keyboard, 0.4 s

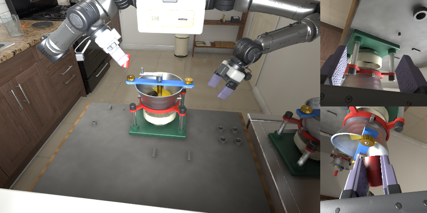R -133 276 628, 58 81 -5, -34 30 89, 24. L 225 405 641, -49 87 -10, 20 0 -98, 80. Base. Camera 549, 0 61 79, 100 0 0

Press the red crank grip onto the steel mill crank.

R> d41 r27 s16 i11 e10 l8 x24
